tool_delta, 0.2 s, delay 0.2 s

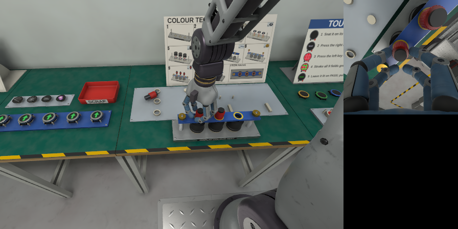R 92 425 347, 0 100 0, 73 0 -69, 30, tips 18 -23 147, 18 23 148, -18 11 143, -18 -11 144. Base. Head -4 51. Camera 546, 0 78 63, 100 0 0

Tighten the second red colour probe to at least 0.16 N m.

R508514500500500389507t500496500i500503499m500505501r500494501 B500500500
